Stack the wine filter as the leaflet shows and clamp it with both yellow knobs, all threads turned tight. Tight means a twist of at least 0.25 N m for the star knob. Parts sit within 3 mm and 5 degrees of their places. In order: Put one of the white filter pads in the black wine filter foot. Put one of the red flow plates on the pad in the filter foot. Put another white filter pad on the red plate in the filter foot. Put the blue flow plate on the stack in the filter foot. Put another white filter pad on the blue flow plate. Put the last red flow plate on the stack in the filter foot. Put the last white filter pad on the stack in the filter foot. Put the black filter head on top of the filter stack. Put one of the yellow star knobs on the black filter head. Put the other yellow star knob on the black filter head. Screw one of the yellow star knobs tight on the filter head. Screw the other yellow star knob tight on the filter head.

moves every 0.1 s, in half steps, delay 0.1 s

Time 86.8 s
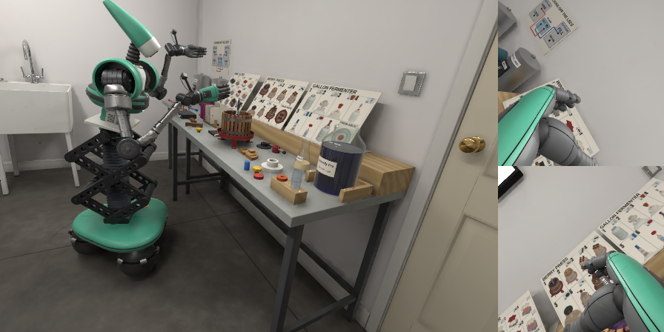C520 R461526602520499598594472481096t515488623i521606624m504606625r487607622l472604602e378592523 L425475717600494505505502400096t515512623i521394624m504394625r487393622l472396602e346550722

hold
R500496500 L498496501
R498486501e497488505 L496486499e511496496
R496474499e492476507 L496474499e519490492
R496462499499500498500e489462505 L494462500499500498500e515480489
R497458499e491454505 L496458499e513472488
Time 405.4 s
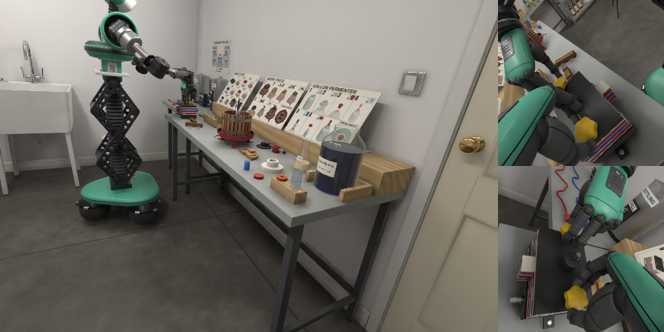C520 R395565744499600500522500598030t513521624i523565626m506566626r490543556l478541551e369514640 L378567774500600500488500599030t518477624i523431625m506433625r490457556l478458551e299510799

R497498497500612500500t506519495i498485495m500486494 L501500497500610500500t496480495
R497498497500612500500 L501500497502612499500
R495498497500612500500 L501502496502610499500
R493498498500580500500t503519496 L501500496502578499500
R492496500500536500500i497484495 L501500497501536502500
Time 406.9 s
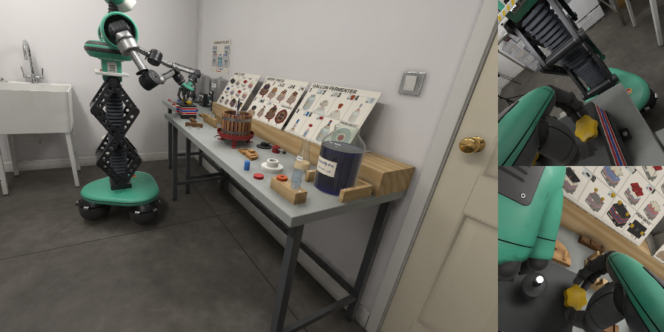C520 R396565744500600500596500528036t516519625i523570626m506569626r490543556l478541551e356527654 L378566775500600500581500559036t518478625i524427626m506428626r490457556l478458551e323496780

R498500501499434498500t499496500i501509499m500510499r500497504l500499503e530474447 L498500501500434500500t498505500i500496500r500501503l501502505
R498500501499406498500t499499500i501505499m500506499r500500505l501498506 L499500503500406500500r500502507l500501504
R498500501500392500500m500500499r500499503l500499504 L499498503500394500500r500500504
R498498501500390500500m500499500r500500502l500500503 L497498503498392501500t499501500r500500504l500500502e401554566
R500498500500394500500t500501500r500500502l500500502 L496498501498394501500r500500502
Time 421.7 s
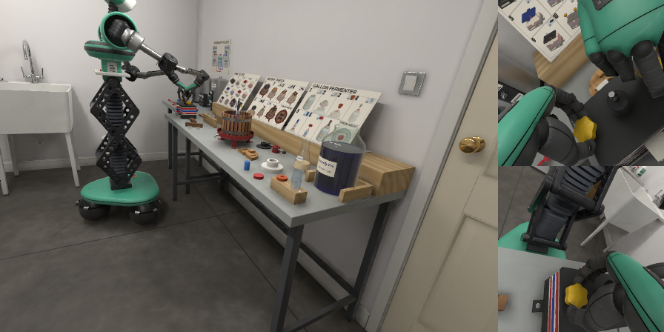C520 R396566744501600499402501519031t515524624i524569625m507570625r491540563l479539557e375506674 L378567774499600501401499484030t516476624i524431626m506431625r491460563l479461557e273525796

R500500500503612501500l500500498 L499496498497612499500l500500498
R500500500502610499500r500500497l500500498 L500496500497610499500r500500497l500500498
R499500498502608499500 L500496500497608499500
R499500498502608499500r499501497l500501498 L499496498498608501500r500499497l500499498
R500500500502606499500 L501496497498608501500
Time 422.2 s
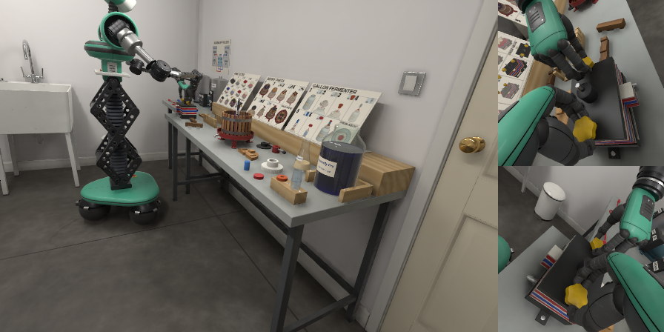C520 R396566743500600499464501593030t515524624i524569625m506570625r491540559l479540554e370515647 L378567775500600501434499575030t516476624i524430625m506431625r491460559l479460554e284514805

R498500501502608499500e454538460 L501496497498608501500
R500498500503610501500r500501499l500501498 L501496497499610498500r499499499l500499499
R500498500503612501500e437554513 L501498497500612500500
R501498502500614500500 L501498496500612500500
R501498502500614500500r500502499 L501498496500612500500r500499499l500499499
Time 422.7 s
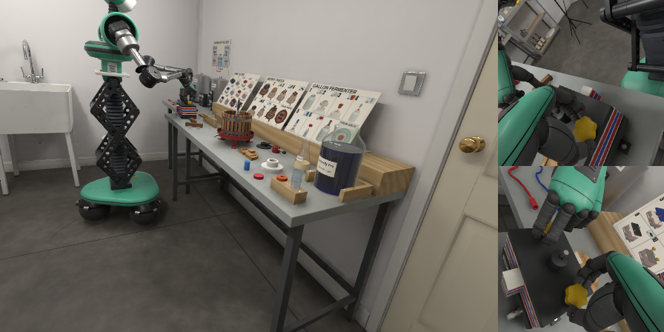C520 R395566744499600500559501580030t515524624i524569625m506570625r490541556l478542551e355527645 L378567775500600500529500596030t516476624i524431625m506432625r490459557l478459552e310503793

R503498501499610498500 L499500496503610501500
R501498502499576498500 L499498496503574501500
R500498500497532499500 L501498497503530501500
hold
hold
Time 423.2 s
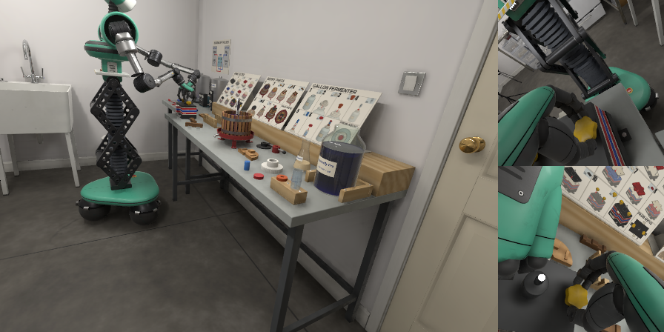C520 R395566744500600500596500528030t515523624i524568625m506569625r490543556l478542551e347533657 L378567775500600500581500559030t517476624i524431625m506432625r490458556l478458551e322496781

Rt502516496i499494499m500492498 Lt498482496i498510498m500507498r500499500
Rt501507499i499497500m500496499 Lt499492498i499504499m500503499
Rt500499500i500501500m500501500 Lt500501500i500499500m500499500r500501500
R501498502500502500500t500499500 L499500498500502500500t500501500m500499500r500501500
Rt500499500i500502500m500502500 Lt500501500i500499500m500498500
R500500500500494500500t500499500i500503500m500502500 L499500498500494500500t499502500i500498500m500498500
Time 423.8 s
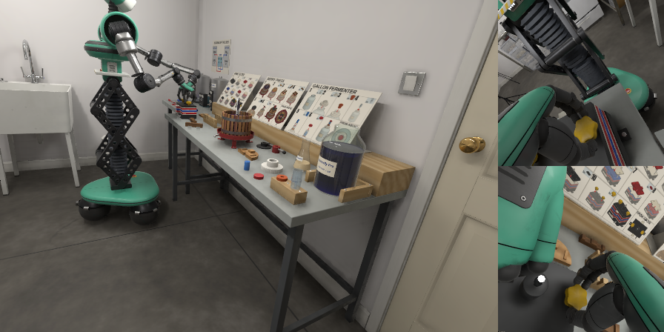C520 R396566744500600500596500527035t515520624i524570625m506571625r490543556l478542551e347532657 L378567775500600500581500558034t518479625i524429626m506430625r490458556l478458551e322496781

R497500499500462500500t500497500i500505500m500505500 L500498500500460500500t499504500i500496500m500495500
R497500499500428500500t500494500i500506500m500506500r500499502l500499501e538478440 L499498503500424500500t498507500i500494500m500493500r500502503l500501501
R497500499498404501500t500496500r500498506l501498505 L499498504500402500500t498505500r500501506l501502505
R497500499498392501500i500503500r500498504l500498504 L499498503500392500500t498502500i499497500r500501505l500502504e406548575
R499500498500388500500r500497504l500500504 L497498503498388501500l501502505
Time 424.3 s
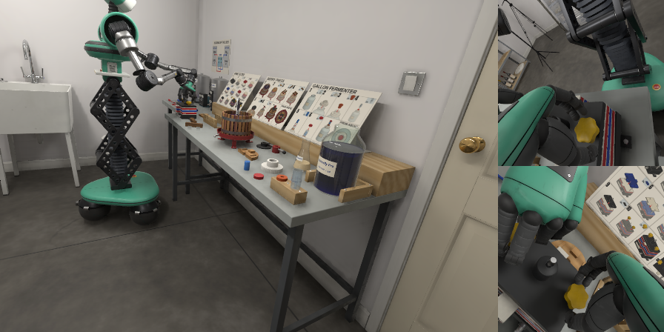C520 R395566744500600498559501581047t515515624i524577625m506577626r490541560l479540555e357525645 L378567774500600502527498596047t516485625i524422626m506423625r490460561l479460555e308505795

R499500498503388501500r500499505l500499504 L497498503497388499500r500500502l500501504
R501500497503388501500l501499504 L499500503497388499500r500500502
R501498497501388502500r500501503 L499500503499388498500r500500502l500500502
R501498497501390502500 L498500501500388500500r500500502
R500498500501390504500 L498500501499390498500r500500502
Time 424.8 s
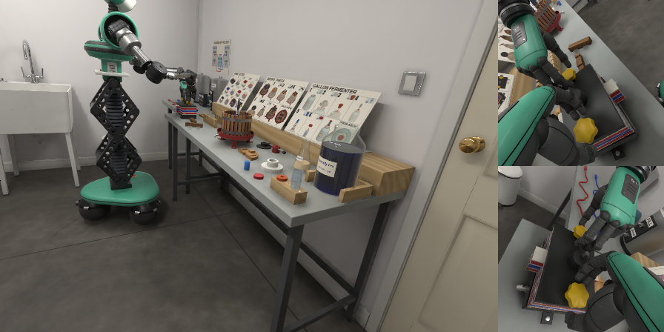C520 R396566743501600499454501589047t515515624i524577625m506577626r490540565l479539559e371514649 L378567774499600501424498565047t515485625i523422626m506422625r490460565l478461559e282515805

R500498500501390502500 L499500498499392498500e441542478
R501498502499388503500 L500500500499390498500
R501498502499388503500 L500500500499388498500e479556438
R499496503498386501500 L501498502501386497500
R498498501498386501500 L501500502502386499500
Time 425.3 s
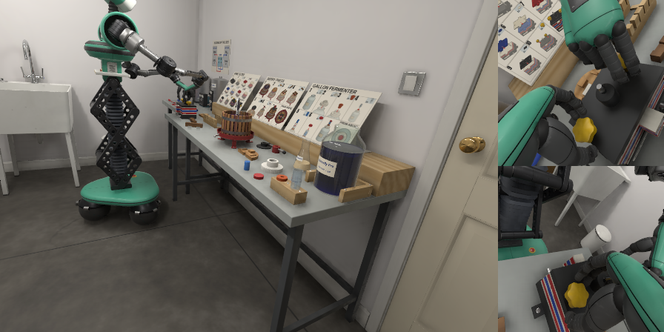C520 R396566744501600500401501517047t515515624i524577625m506577626r490540566l479539559e375504677 L378567774500600499402499480047t515485625i523422626m506422625r490460565l478461559e273527793

R498498501498392501500 L501500502502392499500
R500496500498430501500 L500500500503428501500
R500496500496472501500 L500500500504470501500
hold
L500498500
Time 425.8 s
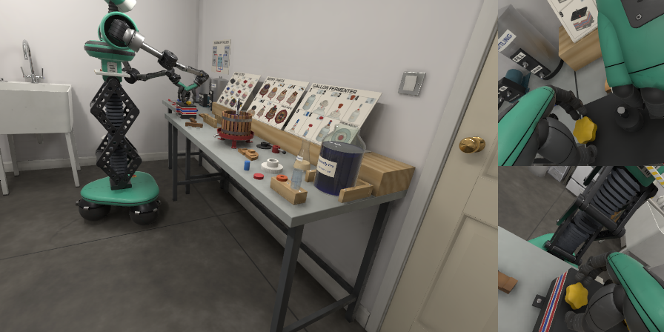C520 R396566744499600500406499465047t515515624i524577625m506577626r490540566l479539559e372497693 L378567774500600500426500433047t515485625i523422626m506422625r490460565l478461559e278533780

Rt500503500i500498500m500497500 Lt500497500i500503500m500502500
Rt500505500i500496500m500494500 Lt500494500i500505500m500505500
R499500498501500497500t500505500i500496500 L500500500498502501500i500505500m500505500
Rt500505500i500496500m500494500 Lt500495500i500505500m500505500
R499500498t500504500i500496500m500494500 L498500501500500500500t500495500i500505500m500505500
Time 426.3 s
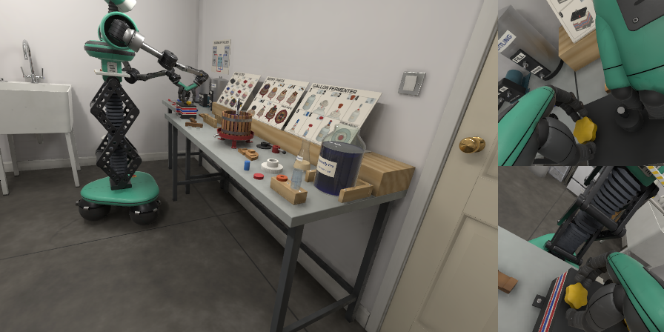C520 R396566744501600500406501465037t515521624i524573625m506572626r490540566l479539559e372498692 L378567774500600500425500434036t515479625i523428626m506428625r490460565l478461559e278532780

Rt500504500i500496500m500499499 Lt500499500i500506500m500505500
Rt500499500i500496500m500500499 Lt500501500i500501500m500505500
Ri500496500 Lt500493499i500504499m500503499
R500500500500504500500t501507499i499498500m500495499 L500500500500504500500t501484496i499507498m500505497r500500498l501499498
R499500498500532500500t501515497i499494499m500491498r500500497l500501498 L500500500500534500500t502477494i499510497m500508496r500500497
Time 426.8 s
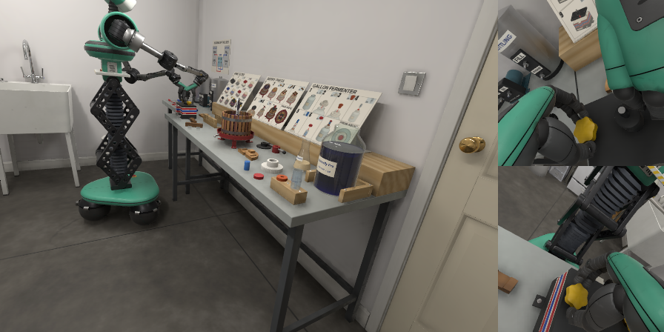C520 R396566744501600500406501466034t515522624i524570626m506571625r490540566l479539559e372498692 L378567774500600500425500434031t515477625i524431625m506431625r490460565l479461559e278532781

R499500498500566500500t502518496i499493498m500490497l501500497 L500500500500572500500l501500497
R499500498503592501500t502519495i499492498m499490497r500500497l501500497 L499498498500598500500i499511497m499509497r500500497l500500498e468464581
R499500498503606501500t502520495m499489497r500500497l501500498 L499498498500608500500r500500497l500500498
R499500498503612501500l500500498 L499498498500612500500r500500497l500500498
R499500498502614499500t502519495i499492498r500500497l500500498e489542382 L499498498497612499500
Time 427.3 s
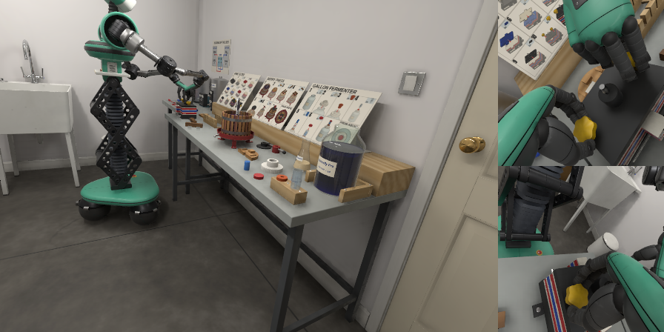C520 R396566743501600499411501546030t515524624i524569625m506570626r491540561l479539555e374509668 L378567774499600502401499513030t516476624i524430625m505432625r491460560l479460555e273523799

R499500498502614499500 L499498498496612499500t501480494r500499497l500499498
R500500500503612501500m500489496r499501497l500501498 L499496498497612499500
R500500500503610501500 L499496498497610499500m501509497l500499498
R499500498502608499500 L499496498498608501500r499499498l500499498
R497500499502608499500i498492498r500501498l500501498 L499496498498608501500
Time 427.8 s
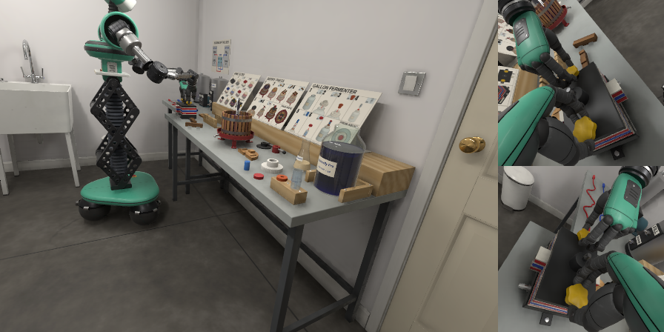C520 R395566743500600499492501600030t515524624i524569625m507570626r490541558l479540553e368516644 L378567775500600501459499591030t515476624i524431625m506431625r490459557l478459552e289513803

R500500500502608499500 L499498498499608498500
R500500500502608499500 L499498498499608498500r500498499
R500498500502610499500r500502499 L499498498500610500500
R501498502500612500500 L501500497502610499500
R502498499499612498500 L501500496502610499500
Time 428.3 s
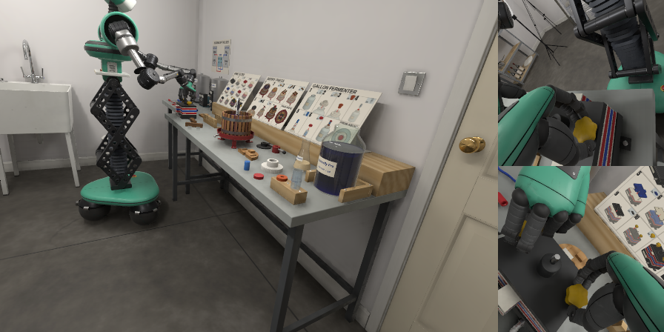C520 R395566744499600500580501560030t515524624i524569625m506570625r490543556l478541551e355528647 L378567775500600499555500583030t516477624i524431625m506432625r490457556l478458551e315501789

R500498500499582498500 L499498498503578501500
R500498500499536498500 L499498498503534501500
R500498500497508499500t502518495l500501500
Ri499493498 L499498498502502499500
Rt502519495
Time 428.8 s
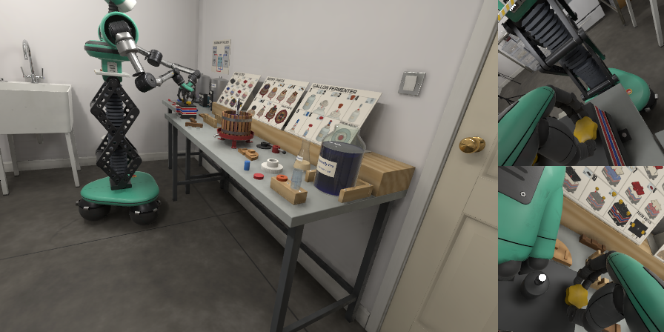C520 R395566744500600500596500528031t515523624i524568625m506569625r490543555l478542551e349531656 L378567775500600500581501558030t516477624i524431625m507432625r490457556l478458551e322496780

Rt501518496m499491497 Lt500481495i498509498m500507498
Rt501508499i500497500m500496499 Lt500491498i499504499m500503499
Rt500499500i500501500m501500500 L499500498t500501500i501500500m500499500
Ri500501500m500501500 Lt500501500i501499500
Rt500499500i500502500m500502500 Lt500501500i500498500m500498500
Rt500499500i500502500m500502500 Lt500501500i500497500m500498500
Rt500497500i500504500m500504500 Lt500503500i500496500m500496500
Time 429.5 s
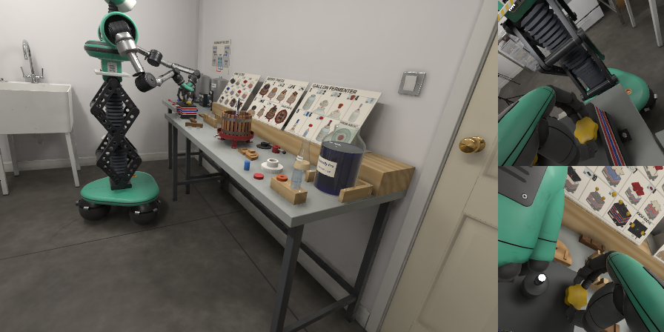C520 R395566744501600500596499528035t515521625i524571625m506571626r490543555l478542551e349531656 L378567774500600500581500558035t517480624i524429625m507431625r490457556l478458551e322496780

R498500501500480500500t500494500i500506500m500506500r500498504l500499501 L500500500500474500500t499506500i500494500m500493500r500502504l500501501
R498500501500454500500t500495500i500505500l501497504 L501498502500438500500t499504500i499495500m500493500l501502505
R499500498500426500500r500498507l501498506 L499498504500410500500t499502500r500502507l500501504
R499498498500402500500r500500504l501499503 L499498503500396500500t499500500r500500504l500501503e411550578
R497498499500390500500i500501500r500500502l500500502 L499500503500390500500r500500502l500500502
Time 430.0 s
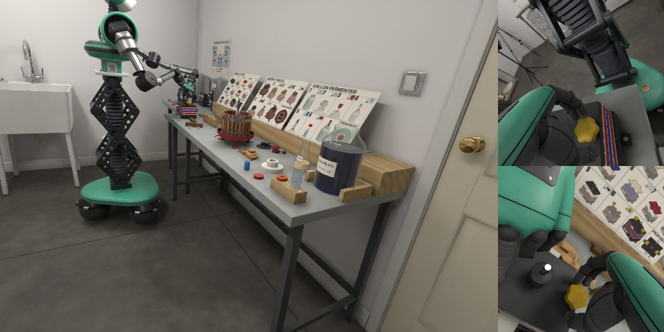C520 R395566744500600499577500564047t515515624i524577625m506577626r490541562l479540556e356526645 L378567774500600501544500590047t516485624i524423625m507422625r490459562l478460555e310504793

R497500499500388500500r500500502l500500502 L498498501498388501500r500500502
R501498497500390500500t500501500 L498498501498388501500l500500502
R503498497501392502500r500500502l500500502 L498500501499390498500r500500502
R501498497501392502500r500500502 L498500501499392498500r500500502l500500502
R500496500501392502500l500500501 L498500501499392498500
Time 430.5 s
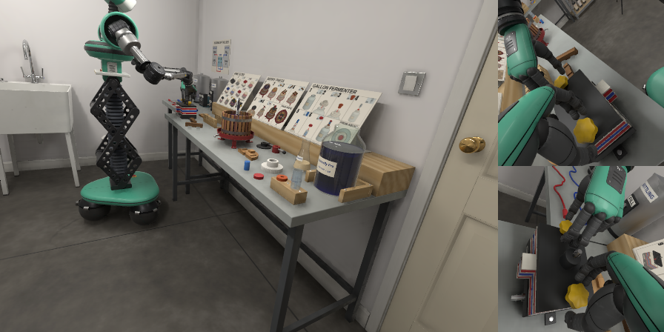C520 R396566743501600499478502597047t515516624i524578625m506578626r490541565l478539558e370514645 L378567774499600501439499579047t515485624i524422625m507422625r490459565l478460558e283515804

R500496500501392502500r500499501 L498500501499394498500l501500501
R501498502501392502500l501500501 L499500498499394498500
R500500500499392503500 L502500499499392498500
R500498500498390501500 L502500499500390500500
R501496502498388501500 L500500500502388499500
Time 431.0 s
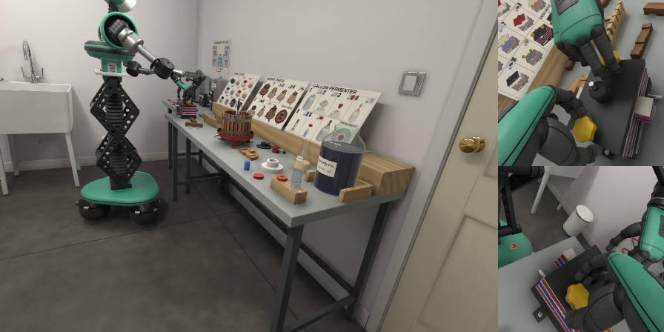C520 R396566743501600500406501535047t515516624i524578625m506578626r490540566l479539560e376506670 L378567774499600499400499493047t515485624i524422625m507422625r490459566l479460559e273524797

R501496502498386501500 L500498500502386499500
R500496500496408501500 L500498500502406499500
R500496500496452499500 L500500500504450499500
R498498501497484499500
hold
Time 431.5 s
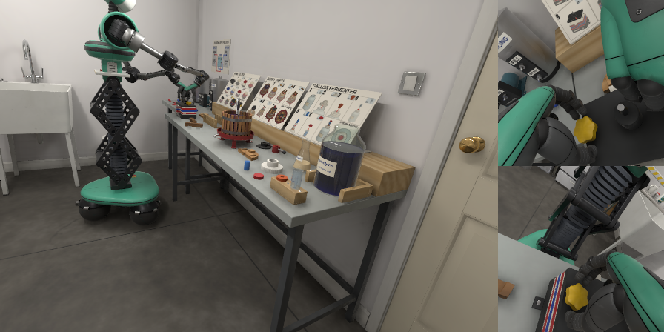C520 R396566743500600500404500473047t515516624i524578625m506578626r490540566l479539560e373498690 L378567774500600500424500435047t515485624i524422625m507422625r490459566l479460559e278531783

hold
hold
hold
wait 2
R499500498500502500500t500505500i500495500m500494500 L500498500498500501500t500495500i500505500m500505500
hold
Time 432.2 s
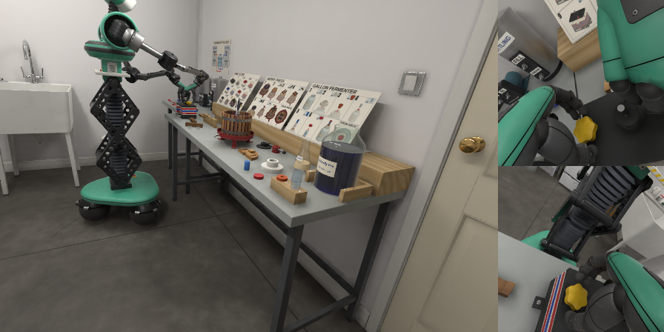C520 R396566743501600500404500473044t515517625i524577625m506576626r490540566l479539560e373498690 L378567774500600500424500435045t515484624i524424625m507423625r490459566l479460559e278531783

R500500500t500505500i500495500m500494500 L502500499t500495500i500505500
R501500502501500502500t500504500i500495500m500494500 Lt500496500i500505500m500504500
Rt500504500i500495500m500494500 Lt500496500i500504500m500504500
R500500500t500499500i500495500m500499499 Lt500501500i500504500m500504500
Rt500502500i499500500m500497499 Li500499500m500504500
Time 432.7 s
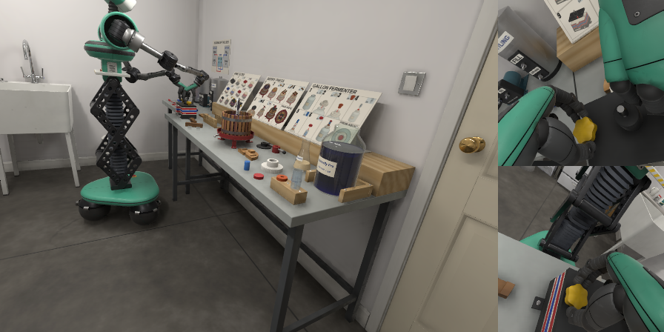C520 R396566743500600500404500473033t515521625i524569625m507570626r490540566l479539560e373498690 L378567774500600500424500435034t515479625i524430625m507430625r490459566l479460559e278531783

R500500500500504500500t500510498i499497499m500494498r500500499l500500499 L500500500500506500500t500498500i500501500m499500500
R500500500500526500500t501518496i499494498m499490497r500500497l500500497 L499500498500536500500t500489498i499504499m500503499r500500499l500500499
R500500500500554500500t502521494i499491498m499488496 L499498498500570500500t501483497i499508499m500506498r500500497l500500497
R499500498502582499500r500500497l501500497 L498498501500594500500t500488497i499507498m500506498e471460576
R497500499502602499500i499491498m500488496r500500497 L499498498500606500500t500487497i499507498m500506498r500500497l501500498
